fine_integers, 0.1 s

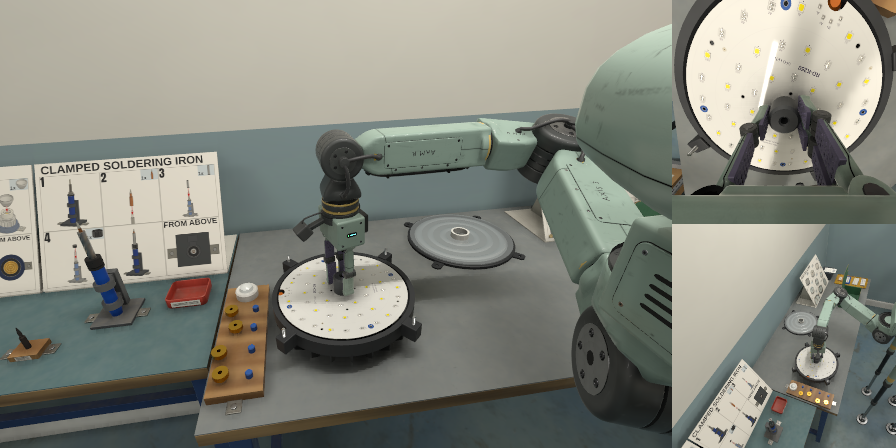R 570 252 91, 0 0 -100, 96 29 0, 35. Base. Camera 51 324 493, 88 -11 -47, -14 -99 -4
57014,25159,9148,-18775,-25182,-11,3460,0,0,0

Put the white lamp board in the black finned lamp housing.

57014,25159,8648,-18758,-25183,-14,2325,4,-1,0
